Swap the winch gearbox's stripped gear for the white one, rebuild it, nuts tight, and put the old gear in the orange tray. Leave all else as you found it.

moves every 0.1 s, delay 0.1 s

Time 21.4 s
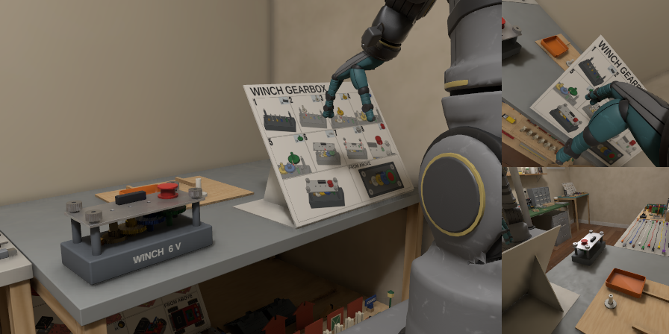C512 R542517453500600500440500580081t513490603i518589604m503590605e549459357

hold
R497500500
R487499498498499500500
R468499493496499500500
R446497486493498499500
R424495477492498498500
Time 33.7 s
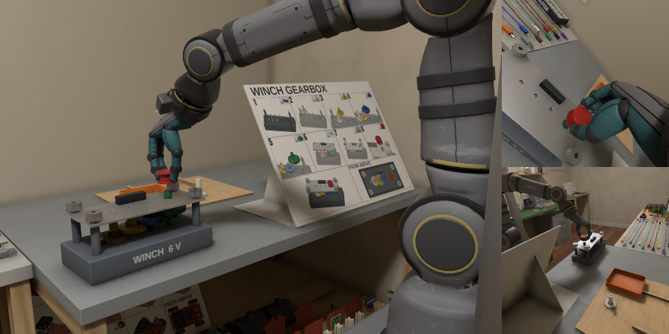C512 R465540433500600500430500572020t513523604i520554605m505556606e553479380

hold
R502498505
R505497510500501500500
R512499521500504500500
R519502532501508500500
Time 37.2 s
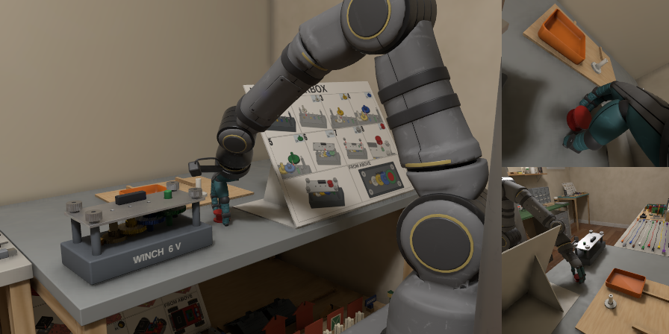C512 R484568468501600505474495596050t513506604i520569606m505569606e540483392

R500485500t500506500i500495500m500494500
R500475499500499500500i500496500
R498467492500495500500t500504500
R496462481499488500500t500504500
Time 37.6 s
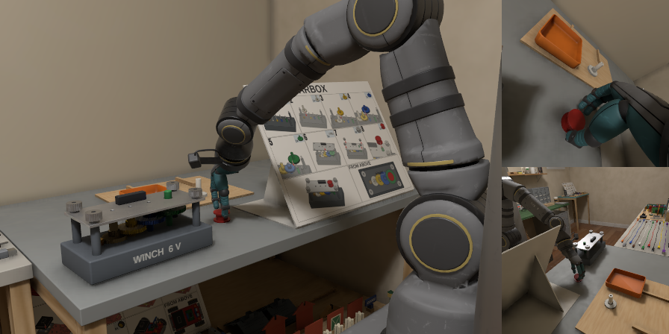C512 R484563467501600506473495596037t513513605i520563606m505562606e542482391

R492461468498481500500t500505499i499497499m500497499
R489462456497474500500t500502500i500500499m500500499
R487466448497470500500i500501500
R486470444496468500500
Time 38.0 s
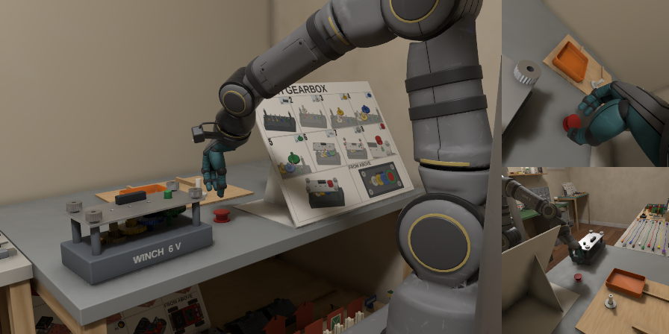C512 R482551457500600504454496589031t513517604i520561605m505561605e550479385

R486475444496470499500
R487479449497474499500
R489484458498481500500
R492489470498488500500
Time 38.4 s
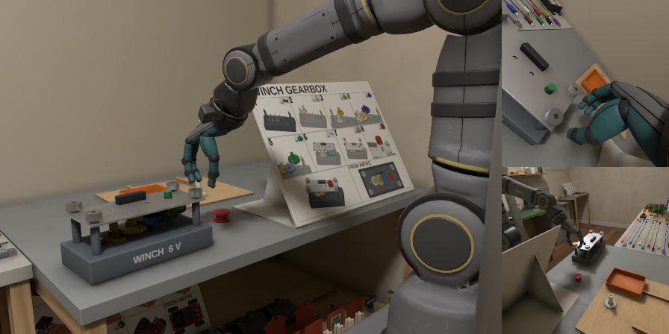C512 R478543440500600501429499570033t513517605i520562605m505562605e559479377

R495494481
hold
R499499496
hold
